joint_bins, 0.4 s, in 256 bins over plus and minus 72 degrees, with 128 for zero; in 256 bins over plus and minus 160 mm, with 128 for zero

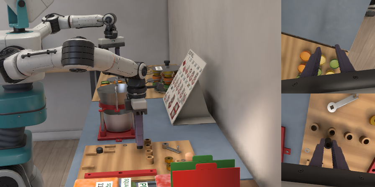R joints 109 53 -123 105 -83 70 53, 450 -283 47, 0 0 -100, -10 -99 0, 20. L joints 119 60 -115 85 -76 91 -56, 491 408 178, 1 0 -100, -98 -22 -1, 40. Torso joints 376. Base. Camera 150 -1562 571, 23 94 -26, 97 -25 -4

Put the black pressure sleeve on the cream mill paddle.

139 122 137 131 140 141 129 1 128 128 128 128 128 128 128 80 128 128 128 128
